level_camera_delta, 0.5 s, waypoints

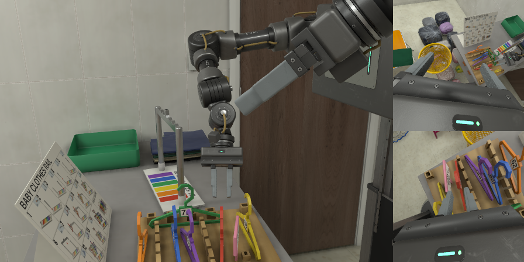R 53 454 893, -4 84 -54, -100 -1 7, 26. L 79 93 450, -69 64 33, 42 0 91, 110. Base. Camera 1472, -1 30 95, 100 3 0

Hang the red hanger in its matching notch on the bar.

R498564479499500499500 L500500500 B500500500
